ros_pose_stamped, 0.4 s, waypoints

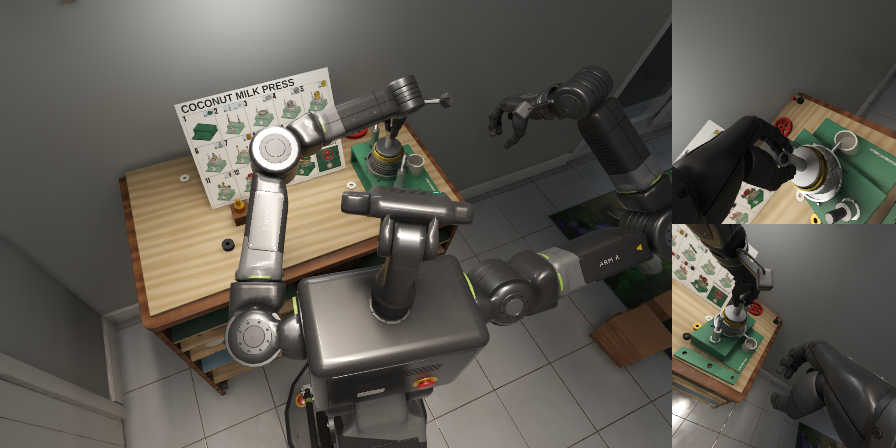R 366 -371 320, 0 0 -100, 98 18 0, 28, tips 15 25 124, 24 68 125, 7 68 125, -10 40 66, -22 40 59. L 527 -167 224, 1 1 -100, -99 14 -1, 15, tips 15 -31 125, 24 -60 125, 6 -62 125, -10 -43 56, -22 -42 51. Base. Camera -229 138 977, 54 -12 -83, -19 -98 1
right_pose: {position: {x: 0.3659, y: -0.3707, z: 0.3200}, orientation: {x: -0.642, y: -0.767, z: 0.000, w: 0.002}}
right_gripper: {position: 0.0278}
right_thumb: {thumb_x: 0.0147, thumb_y: 0.0253, thumb_z: 0.1244}
right_index: {index_x: 0.0237, index_y: 0.0681, index_z: 0.1253}
right_middle: {middle_x: 0.0065, middle_y: 0.0682, middle_z: 0.1250}
right_ring: {ring_x: -0.0098, ring_y: 0.0402, ring_z: 0.0658}
right_little: {little_x: -0.0216, little_y: 0.0396, little_z: 0.0592}
left_pose: {position: {x: 0.5270, y: -0.1669, z: 0.2237}, orientation: {x: -0.657, y: 0.754, z: 0.002, w: 0.007}}
left_gripper: {position: 0.0147}
left_thumb: {thumb_x: 0.0151, thumb_y: -0.0313, thumb_z: 0.1247}
left_index: {index_x: 0.0239, index_y: -0.0603, index_z: 0.1255}
left_middle: {middle_x: 0.0060, middle_y: -0.0616, middle_z: 0.1251}
left_ring: {ring_x: -0.0102, ring_y: -0.0428, ring_z: 0.0562}
left_little: {little_x: -0.0219, little_y: -0.0418, little_z: 0.0509}
base: {forward: 0.0000, left: 0.0000, turn_left: 0.000}

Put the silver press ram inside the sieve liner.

right_pose: {position: {x: 0.3661, y: -0.3704, z: 0.3200}, orientation: {x: -0.642, y: -0.767, z: 0.001, w: 0.001}}
right_thumb: {thumb_x: 0.0144, thumb_y: 0.0248, thumb_z: 0.1243}
right_index: {index_x: 0.0241, index_y: 0.0683, index_z: 0.1251}
right_middle: {middle_x: 0.0066, middle_y: 0.0684, middle_z: 0.1252}
right_ring: {ring_x: -0.0098, ring_y: 0.0402, ring_z: 0.0659}
right_little: {little_x: -0.0214, little_y: 0.0396, little_z: 0.0593}
left_pose: {position: {x: 0.5264, y: -0.1664, z: 0.2200}, orientation: {x: -0.657, y: 0.754, z: 0.002, w: 0.007}}
left_gripper: {position: 0.0000}
left_thumb: {thumb_x: 0.0177, thumb_y: -0.0485, thumb_z: 0.1195}
left_index: {index_x: 0.0214, index_y: -0.0476, index_z: 0.1207}
left_middle: {middle_x: 0.0060, middle_y: -0.0550, middle_z: 0.1221}
left_ring: {ring_x: -0.0104, ring_y: -0.0431, ring_z: 0.0561}
left_little: {little_x: -0.0215, little_y: -0.0415, little_z: 0.0514}
